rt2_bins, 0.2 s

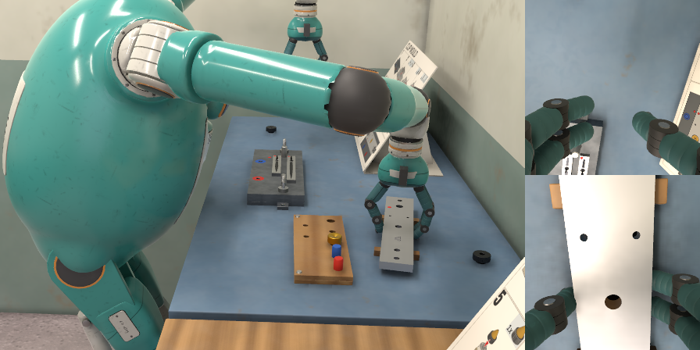R 482 -231 25, 0 1 -100, 91 -41 0, 50, tips 0 -33 145, 12 34 146, -12 34 146. L 456 359 203, 1 0 -100, 99 -15 1, 30, tips 0 24 145, 12 -22 147, -12 -22 147. Base. Camera -16 -1275 533, 21 92 -34, 98 -21 2

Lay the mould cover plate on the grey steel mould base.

0 128 129 148 128 128 128 184 128 128 128 128 129 129 128 128 128 128 128 128 128 128 128 194 128 128 128 128 128 128 128 128 128 128 128 128
